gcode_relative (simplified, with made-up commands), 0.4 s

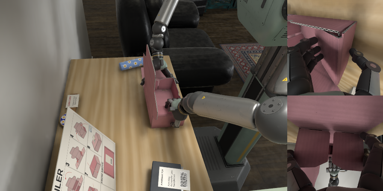R 410 -120 44, -2 75 -66, -98 -15 -14, 126, tips 0 -102 126, 23 64 146, 0 102 129, -23 79 145. L 394 109 70, 13 -49 -86, 5 87 -49, 70, tips 0 45 145, 23 -48 146, 0 -43 147, -23 -37 147. Base. Camera 618 734 852, -10 -69 -72, -99 11 3

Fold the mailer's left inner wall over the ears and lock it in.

T2 G91 G1 X0.1 Y3.3 Z-10.6 A1.5 B0.3 C0.4 S54.8
T2 M100 (thumb) 0.0 -5.6 -0.6
T2 M100 (index) 0.0 4.6 0.0
T2 M100 (middle) 0.0 4.4 -0.2
T2 M100 (ring) 0.0 3.3 -0.6
